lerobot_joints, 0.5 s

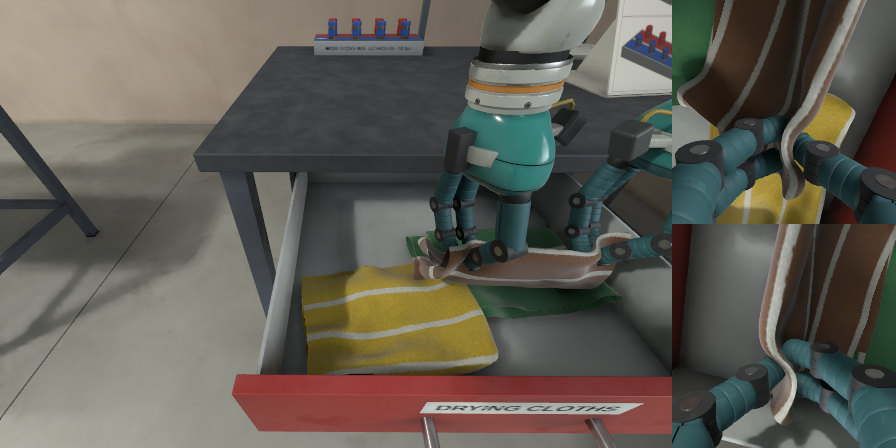R joints 55 69 -58 105 85 -80 30, 399 -285 819, -11 10 -99, 96 27 -8, 0, tips 0 -7 146, 12 7 148, -12 12 145. L joints 87 8 -80 71 -96 77 -84, 392 -138 823, -9 -8 -99, -95 -28 10, 0, tips 0 10 145, 12 -4 147, -12 -7 144. Torso joints 480. Base. Head 0 42. Camera 192 0 1041, 74 0 -67, 0 -100 0
{"right_j1.pos": 54.8, "right_j2.pos": 68.9, "right_j3.pos": -58.3, "right_j4.pos": 104.7, "right_j5.pos": 84.6, "right_j6.pos": -79.7, "right_j7.pos": 29.9, "right_grip.pos": 0, "right_thumb_x.pos": 0.0, "right_thumb_y.pos": -7.0, "right_thumb_z.pos": 145.7, "right_index_x.pos": 11.5, "right_index_y.pos": 7.3, "right_index_z.pos": 147.6, "right_middle_x.pos": -11.5, "right_middle_y.pos": 11.7, "right_middle_z.pos": 144.8, "left_j1.pos": 87.0, "left_j2.pos": 8.3, "left_j3.pos": -79.6, "left_j4.pos": 71.3, "left_j5.pos": -96.3, "left_j6.pos": 77.1, "left_j7.pos": -83.7, "left_grip.pos": 0, "left_thumb_x.pos": 0.0, "left_thumb_y.pos": 10.3, "left_thumb_z.pos": 145.2, "left_index_x.pos": 11.5, "left_index_y.pos": -3.8, "left_index_z.pos": 147.1, "left_middle_x.pos": -11.5, "left_middle_y.pos": -6.5, "left_middle_z.pos": 143.9, "t1.pos": 480.0, "forward.pos": 0.0, "left.pos": 0.0, "turn_left.pos": 0.0, "pan.pos": 0.0, "tilt.pos": 42.1}

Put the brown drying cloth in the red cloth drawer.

{"right_j1.pos": 52.1, "right_j2.pos": 66.5, "right_j3.pos": -60.2, "right_j4.pos": 102.1, "right_j5.pos": 85.5, "right_j6.pos": -79.8, "right_j7.pos": 28.6, "right_grip.pos": 0, "right_thumb_x.pos": 0.0, "right_thumb_y.pos": 21.4, "right_thumb_z.pos": 127.1, "right_index_x.pos": 11.5, "right_index_y.pos": -18.7, "right_index_z.pos": 133.7, "right_middle_x.pos": -11.5, "right_middle_y.pos": -6.7, "right_middle_z.pos": 136.2, "left_j1.pos": 83.4, "left_j2.pos": 6.3, "left_j3.pos": -80.6, "left_j4.pos": 68.4, "left_j5.pos": -94.1, "left_j6.pos": 77.0, "left_j7.pos": -85.8, "left_grip.pos": 0, "left_thumb_x.pos": 0.0, "left_thumb_y.pos": -17.7, "left_thumb_z.pos": 128.4, "left_index_x.pos": 11.5, "left_index_y.pos": 19.5, "left_index_z.pos": 133.5, "left_middle_x.pos": -11.5, "left_middle_y.pos": 9.1, "left_middle_z.pos": 136.0, "t1.pos": 480.0, "forward.pos": 0.0, "left.pos": -0.2, "turn_left.pos": 0.0, "pan.pos": 0.0, "tilt.pos": 41.9}
